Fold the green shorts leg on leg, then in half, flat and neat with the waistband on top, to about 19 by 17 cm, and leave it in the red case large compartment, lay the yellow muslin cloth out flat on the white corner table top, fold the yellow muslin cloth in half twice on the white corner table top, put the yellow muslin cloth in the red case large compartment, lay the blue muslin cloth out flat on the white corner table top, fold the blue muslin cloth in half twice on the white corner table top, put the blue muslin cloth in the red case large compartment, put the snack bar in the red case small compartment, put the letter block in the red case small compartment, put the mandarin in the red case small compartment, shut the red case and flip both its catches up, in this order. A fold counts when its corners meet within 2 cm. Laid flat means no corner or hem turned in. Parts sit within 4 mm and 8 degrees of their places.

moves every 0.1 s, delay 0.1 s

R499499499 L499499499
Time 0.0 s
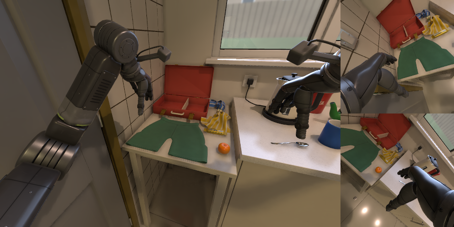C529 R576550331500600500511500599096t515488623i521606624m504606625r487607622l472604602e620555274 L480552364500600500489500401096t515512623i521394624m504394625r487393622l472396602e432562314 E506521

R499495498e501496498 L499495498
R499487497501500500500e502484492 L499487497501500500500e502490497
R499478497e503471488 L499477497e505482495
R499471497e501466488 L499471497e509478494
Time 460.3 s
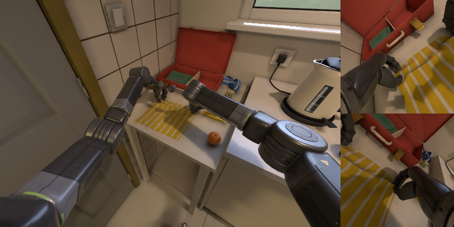C542 R526616380498600502546499589001t516544621i523560624m506559623r490541557l479541552e565565294 L483616408502600500443501418004t516459621i523438624m506440623r490460564l479460557e447581316 E513538

R499504496t500503499 L498503496r500500497l501499498
R499504495t500505498i499495499m500496499r500502499 L498504496t500496499i500503500m500502500r500500497l501499498
R499504495 L498504496m500503500r500500497l501499498
L498504496t500495498i500504499r500500497l500500498
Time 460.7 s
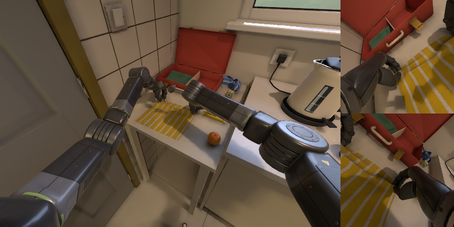C542 R526616379498600502546499589000t516545620i523559624m506557623r490543556l478541551e565565294 L482616407502600500442501418000t516456621i523440624m506442623r490460560l479459554e446582315 E513538

R499504496t501505499i500495499 L498505496t500494498i499505499m499504499l500500498
R499504496 L498505496r500499498l500500498
Rt501505498m500496499 Ll500499498
Rt501506498i499494498 Lt500493498i500505499m500505499r500499499
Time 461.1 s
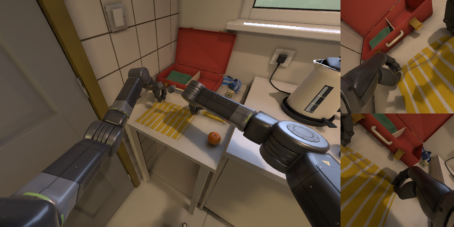C542 R526616379498600502546499589000t516546621i524559624m506557623r490543556l478541551e566565294 L482616407502600500442501418000t516456621i523441624m506442624r490459557l478459552e445583315 E513538

Lm500505498r499499499
Li499506498
Rm499496499 Lt501492497i499506498m500506498r500499499
R499504497499500500500 Lr500499499
L499505498
hold
Ri499493498m500496498
R500502498 L499503497
R500499498 L499500497
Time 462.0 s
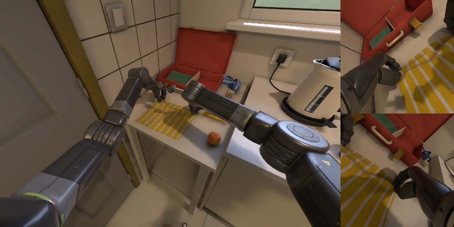C542 R526616379499600502546499589000t516546621i524559624m506556624r490543556l478541551e565565294 L482616407502600500442501418000t516456622i523441624m506443624r490458556l478458551e445582315 E513538

R499496497500500500500 L499496497500500500500
R499491497501500500500 L498492497500500499500
R499488497502500500500m500496498 L498488496
R499486497502500500500t501507497 L499486496500500498500i499506498
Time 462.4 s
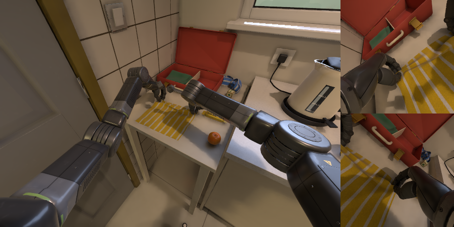C543 R527619379499600503546498589000t516545621i524558624m506556623r490543556l478541551e569569294 L483619406503600500443501418000t516456622i523442624m506443625r490458556l478458551e446589315 E513538

R499487495502500499500 L499486495502500498500
R499487495503500499500 L498487494502500498500
R497487494503500499500 L497487493502500498500t500491496
R496487493503500498500 L497486493503500498500
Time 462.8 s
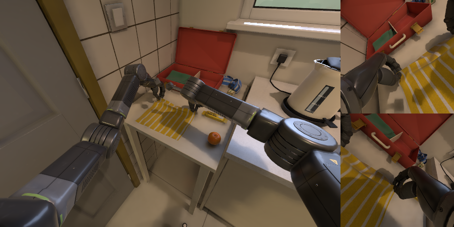C543 R526615378500600506546495589000t516546621i524558624m506556623r490543556l478541551e570568294 L482615405505600502443504418000t517456622i523442624m506443625r490458556l478458551e444591314 E513538

R495488491503500498500 L496488492503500498500
R495490491503500499500 L496489491503501498500
R495491491503500499500 L495491490503500498500t500491497
R495492491503500498500 L495493490502500498500
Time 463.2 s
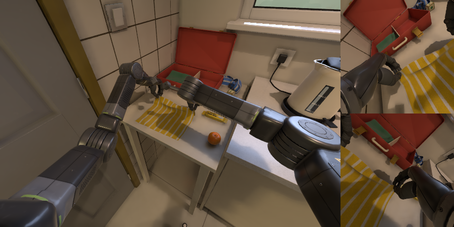C543 R524610375502599511545490589000t516546621i524558624m506556623r490543556l478541551e572567294 L480610402509599507443510419000t516456622i523442624m506443625r490458556l478458551e440595312 E513538

R495494489503500498500 L495494490502500498500
R495495489503500499500 L494494490503500498500i499506498m500506497
R494496488503500499500e502497500 L493495488503500498500t500491496
R493495488503500498500m500496498 L493495488503500498500
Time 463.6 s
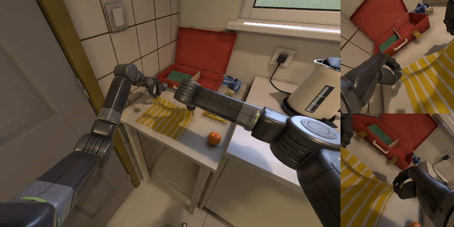C543 R522608371504599514545485588000t516546621i524558624m506556623r490543556l478541551e573566294 L478608399511599510443515419000t516456622i523442624m506443625r490458556l478458551e437599309 E513538

R493495488503500498500 L493496488503500498500
R493496487503500498500 L493496488503500498500
R493498487503500498500 L493497488503500498500
R493499488504500498500 L493498488503500498500
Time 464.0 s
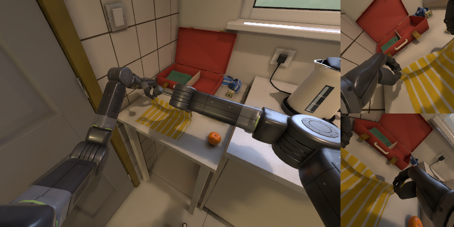C543 R519607367507598519545480587000t516546621i524558624m506556623r490543556l478541551e573566294 L475607394514598514444520420000t516456622i523442624m506443624r490458556l478458551e433604305 E513538

R494500489504500498500 L493500488503501498500
R494501488504500499500 L493501488504501497500
R494503488504500498500 L494503489504500497500
R494504489504500498500 L494504489504500497500
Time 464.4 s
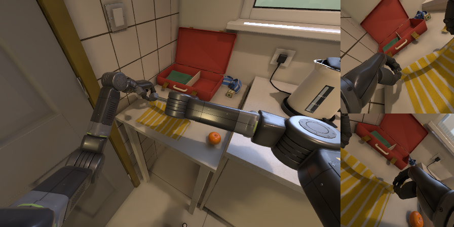C543 R516607363509597524544474586000t516546621i524558624m506556623r490543556l478541551e572567294 L472607390518597519444526421000t516456622i523442624m506443624r490458556l478458551e429609300 E513538

R493505489504500498500 L494505489503500498500
R494505490504500498500 L494505490503500498500
R495505492 L496504492502500498500
R497503494502500499500 L497503494502500498500
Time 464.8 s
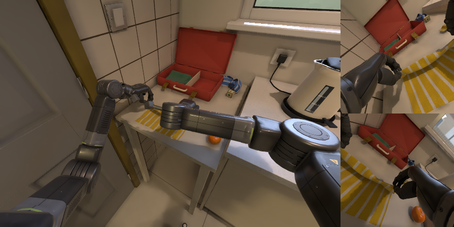C543 R513610359512595530543468584000t516546621i524558624m506556623r490543556l478541551e571569294 L470610386521595524445532422000t516456622i523442624m506443624r490458556l478458551e427613295 E513538

R499502496
L500500498
hold
hold
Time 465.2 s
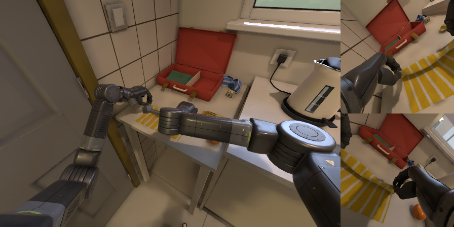C543 R513610358513594531543467584000t516546621i524558624m506556623r490543556l478541551e571570294 L469611386522594525446533423000t516456622i523442624m506443624r490458556l478458551e426614294 E513538

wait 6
R500499497501500500500 L500499497501500500500
R499500496 L499500495
R498502495502500499500e499499500 L497501494502500499500
R497503494502500499500 L496502493502500499500
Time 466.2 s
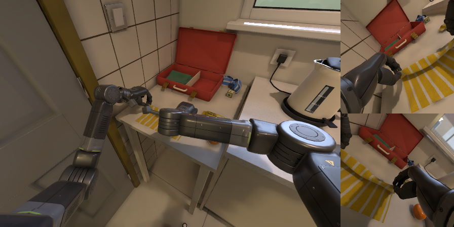C543 R513611358513594532543466584000t516546621i524558624m506556623r490543556l478541551e570570294 L469611385522594526446534423000t516456622i523442624m506443624r490458556l478458551e425615292 E513538

R497503493503500499500 L496503492503500498500
R497504492503500499500 L496503491503500498500
R497504492503500498500 L496504491503500498500
R496504492503500499500 L495503492
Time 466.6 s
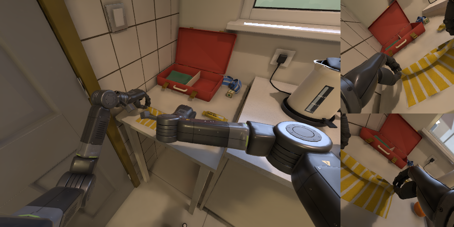C543 R511613355514592535542462582000t516546621i524558624m506556623r490543556l478541551e569571294 L467613382524592529447538424000t516456622i523442624m506443624r490458556l478458551e424619287 E513538

R496503493503500499500 L495504492502500499500
R497504493502500499500 L496504492502500499500
R496504492 L496504492502500499500
R496505492501499499500 L496504492501500499500
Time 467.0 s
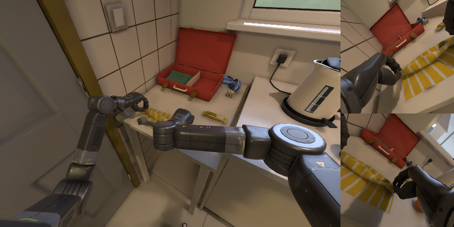C543 R510615353516591538542459581000t516546621i524558624m506556623r490543556l478541551e568573294 L465615380526591532447541426000t516456622i523442624m506443624r490458556l478458551e422621283 E513538

R496504493502500499500 L496503492501500499500
R497504494 L497504493501500499500
R498502495501500500500 L497503494
R499502496 L498502495501500499500
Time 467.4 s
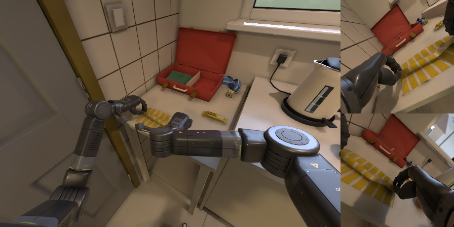C543 R508617351517590540541457580000t516546621i524558624m506556623r490543556l478541551e566575294 L463617377527590533448543426000t516456622i523442624m506443624r490458556l478458551e420623279 E513538

hold
R500500498
hold
hold
hold
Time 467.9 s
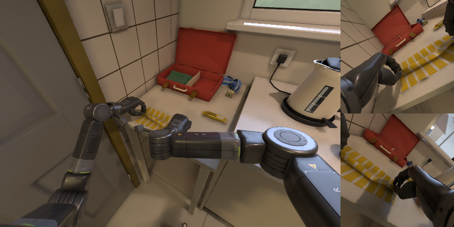C543 R508617350517590540541457580000t516546621i524558624m506556623r490543556l478541551e566575294 L463617377528590534448544426000t516456622i523442624m506443624r490458556l478458551e420623278 E513538

R501499499501500500500t500505498i499495498m500497499r500500501 Lt500493498i500505499m499505498r500500501
Rt500497501i499499500m500501501r500499502l500499501 Lt499501500i500501500m500500499r500501502l500501501
Rt499488503i500503501m500506502r500499505l501498505 Lt499511502i500496501m500495501r500501505l501502506
Rt499486503i500505501m500507501r500498505l501498508 Lt499514502i500495501m500493501r500502508l500502505
Rt499488502m500506501 Li501495501r500501507
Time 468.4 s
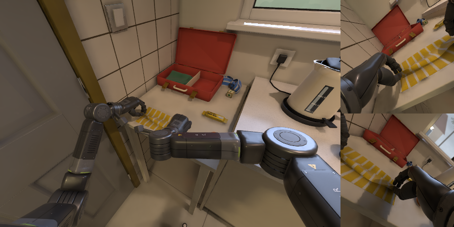C543 R508617350517590541541456580010t515536623i524561625m506561625r490542561l479539556e566575294 L463617376528590534448544426010t515465624i523439625m506439625r490459562l479461556e420623278 E513538

Rt500494501r500500502 Ll500500502
Rr500500502 Li500499500r500500502
Rr500500502 Ll501500502
Rt500495500i500505500m500505500r500500502 Lt500505500i500495500m500495500
Rt500495500i500506500m500506500r500500502 Lt500506500i500494500m500494500l500500502
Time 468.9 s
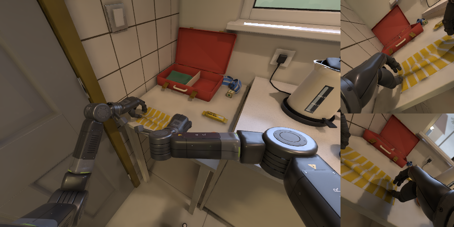C543 R508617350517590541541456580019t515530624i524563625m506564625r490541564l479539559e566575294 L463617376528590534448544426019t515470624i524437626m506436625r490460566l479461558e420623278 E513538

Ri500505500 Ll500500501
Rt500498500r500499501
hold
hold
hold
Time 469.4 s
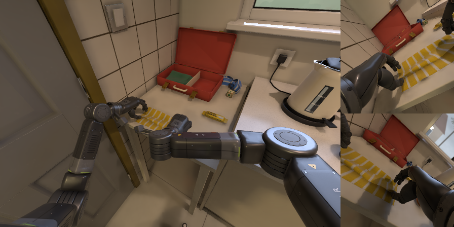C543 R508617350517590541541456580030t515525624i524569625m506569625r490540566l479539559e566575294 L463617376528590534448544426030t515476624i524431626m506431625r490460566l479461559e420623278 E513538

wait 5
R501495499498500501500 L501496499499500502500
R502492500496500502500 L501492500497500503500
R503488501494500503500e504490502 L502488502495500504500
R504487502492500504500 L504486504493500505500
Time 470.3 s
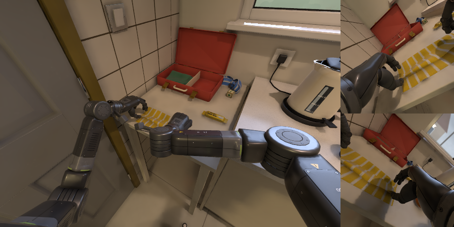C543 R508615351515592536542461582030t515525624i524569625m506569625r490540566l479539559e568573294 L463615377525592530447539425030t515476624i524431626m506430625r490460566l479461559e420621282 E513538

R504489503491500505500 L505489505492500506500
R505493505490500505500 L505492506491500507500
R506496507489500505500 L507496507490500507500
R508497509488500506500 L508497509489500507500
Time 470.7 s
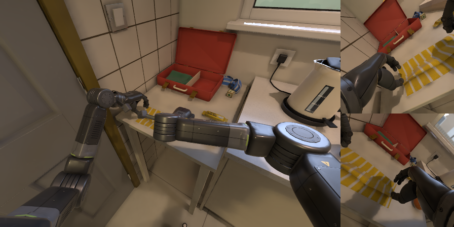C543 R509612352508597523544476587030t515525624i524569625m506570625r490540566l479539559e570571294 L464612379516597518444525421030t515476624i524431626m506430625r490460566l479461559e421614291 E513538

R509498511488500507500 L509498511489500508500
R509498512489500506500 L509498512490500508500
R507499511491500505500 L508498510492500506500
R505498508494500504500 L506498507494500504500
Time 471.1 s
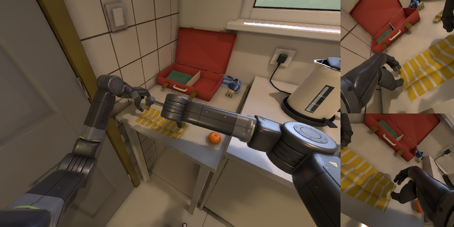C543 R512612357500600507545493589030t515525624i524569625m506570625r490540566l479539559e571571294 L467612383507600504442507419030t515476624i524431626m506430625r490460566l479461559e426606301 E513538

R503498503497500502500
L501498500499500501500
hold
hold
hold
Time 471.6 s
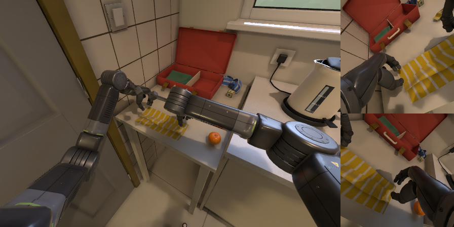C543 R513612357499600504545497589030t515525624i524569625m506570625r490540566l479539559e571570294 L468612384505600501442503418030t515476624i524431626m506430625r490460566l479461559e427604303 E513538

R501501500t500506500i500495500m500495500 L501500499t500502500i500498500m500498500
R500503500500501500500 L501502498500500501500
R499505501499501500500t500505500i500495500m500495500 L502504498
R498506501t500503499i500498499m500498499 L502505497500500501500
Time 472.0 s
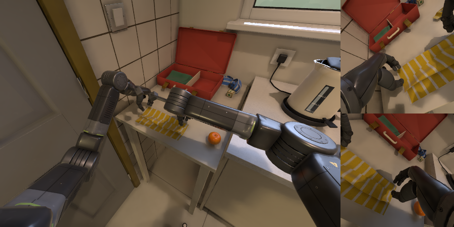C543 R512613358499600504546497589019t515530624i524564625m506565625r490540566l479539559e571571294 L468614384504600501442503418033t515477624i524429626m506429625r490460566l479461559e427605303 E513538

R498507501499500500500t501508498i500496499m500496499r500500498l500500499 L502507497500500501500
R498508501499501500500t500501500i500499500m500499500r500500501l500500501 L502507497
R499508501t500505499i500497500m500497499r500500499l500500499 L502507497499500501500
R499507501t499497501i500501501m500500501r500500501l500500501 L502507497
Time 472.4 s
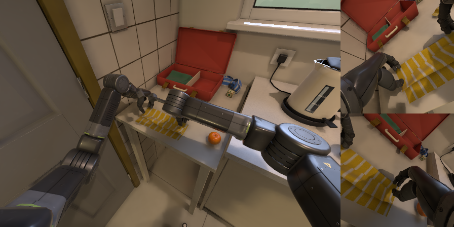C543 R511617359499600502547499588012t516534624i524561625m506562625r490540566l479539559e569573294 L468617383503600500442502418033t515477624i524429626m506429625r490460566l479461559e427606302 E513538

R499505501499500500500 L501505498500500501500
R499503500e496498501 L501503498500500501500
hold
hold
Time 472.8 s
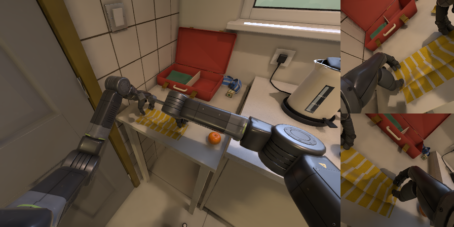C543 R511619359499600501547499588015t515532624i524562626m506562626r490540566l479539560e568573294 L468619383502600500442501418033t515477624i524429626m506429625r490460566l479461559e427607301 E513538

R501499499 L501499499
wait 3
R501499499 L501499499
R500500499
R500501499 L501501499
R500502499 L500501499
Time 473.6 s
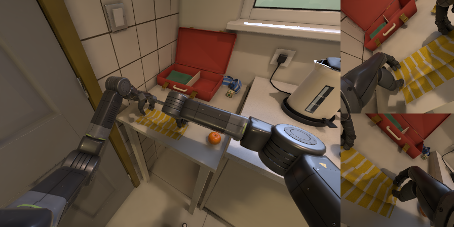C543 R511620359499600501547499588015t515532624i524562626m506562626r490540566l479539560e567573294 L469619383502600500442501418033t515477624i524429626m506429625r490460566l479461559e427607301 E513538

R501502499 L500502499
L500501499
R501501498500501500500 L501501499
R501502498 L501501499
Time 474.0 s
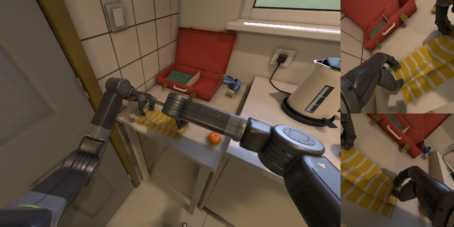C543 R511621359499600501547499588015t515532624i524562626m506562626r490540566l479539560e567574294 L468620383502600500442501418033t515477624i524429626m506429625r490460566l479461559e427607301 E513538

R500502499 L501502499
R500502499t500499500
R501499499 L501499499
hold
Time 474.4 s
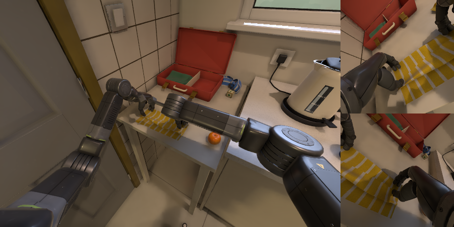C543 R511621360499600501548499588015t515532624i524562626m506562626r490540566l479539560e567574294 L468621383502600500442501418034t515478624i524429626m506429625r490460566l479461559e427607301 E513538

Rm500501500
hold
Rt501499501
Lm501500500
Lt500500501
hold
R500500499
Rt500498500 L500500499m499500500
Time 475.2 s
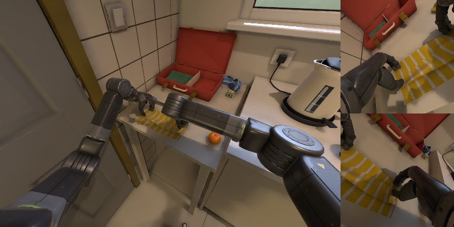C543 R511621360499600501548499588017t515531624i524563626m506563625r490540566l479539560e567574294 L469621383502600500442501418034t515478625i524429626m506428625r490460566l479461559e427607301 E513538

R500501499t500496500i500502500m500502500 Lt500502500i500498500m499498500
R500501498t500495500 L500501498t500503500
R499500496t500495500i500502500m500502500 L499501497
R499500496t500492500i500504500m500505500 L499500497t500505500i500498500m500498500
R499501496i500503500 L499500497t501506500
R499500496t500491500i500504500m500506500 L499500497t501508500i500497500m500497500
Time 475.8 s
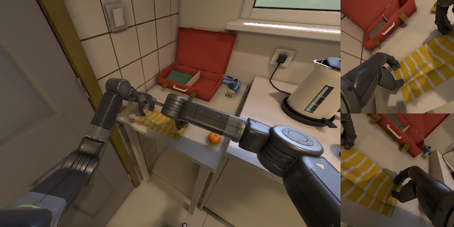C543 R510621359499600501548499588024t515527624i524566626m506566625r490540566l479539560e567574294 L468621383502600500442501418037t515479625i524426626m506426625r490460566l479461559e427608300 E513538

R499500495t500492500i500503500m500506500 L498501496
R499501496t501490501i500505500m500508500 Lt500508499i500496499m500496500
R499501496t501492501m500507500 L498500497m500497500
R499500496t500491500i500505499m500507500 L498500497t500509500i500496500m500496500
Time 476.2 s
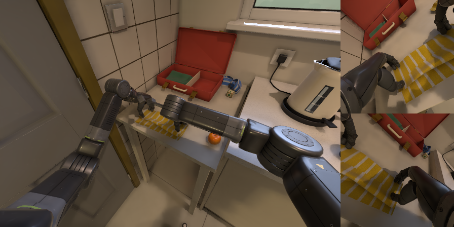C543 R510621358499600501548499588038t515520624i524571626m506574625r490540566l479539560e567574294 L468621382502600500442501418047t515485624i524423625m506423625r490460566l479461559e426608300 E513538

R499501495t500491500i500505500m500503500 L498500497t500508500i500496500m500495500
R499501496t500491500 L499500497t500507500m500495500
R499500496t500491500i500505500m500501500 L499501497t500507500i500497500m500494500
R499501495t500492500 L499500497
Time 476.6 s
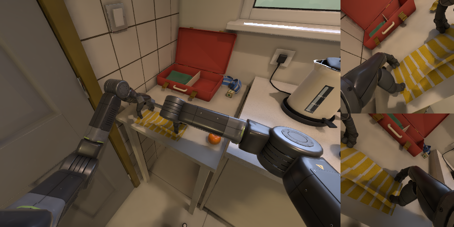C543 R509621357499600501548500588050t516513624i524577626m506578625r490540566l479539560e567575294 L467621381502600500442501418058t515491624i524418625m506418625r490460566l479461559e426609299 E513538

R499501495t500492500i500504500m500503500 L499500496t501507500i500497500m500495500
R499500496i500503500m500503500 L499500496m500498500
R499500496 L499500497t501503500m500500501
Rt499498500
